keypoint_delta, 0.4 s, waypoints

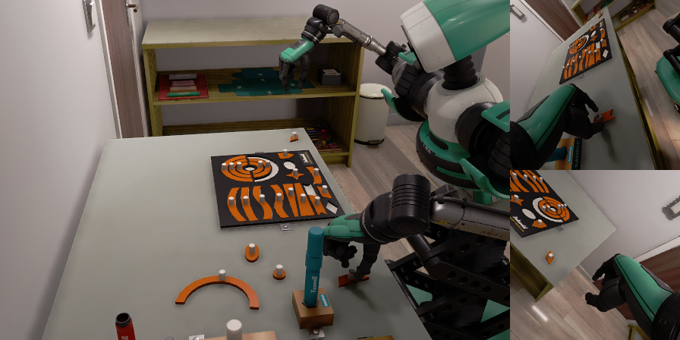R 117 435 1314, 0 100 0, -92 0 -40, 15, tips 15 25 124, 15 68 125, 6 44 74, -9 40 65, -21 39 59. L 168 521 600, -1 100 0, 47 0 -88, 9, tips 15 -30 125, 16 -65 125, 7 -44 74, -10 -40 66, -21 -39 60. Base. Camera 550, 0 48 88, 100 0 0

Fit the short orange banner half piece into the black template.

R500500500504501502496501498t500500500i500500501m500500500r500499500l500500500 L500505500495501508504501491t500492500i501508500m500500500r500500499l500500499 B500500500
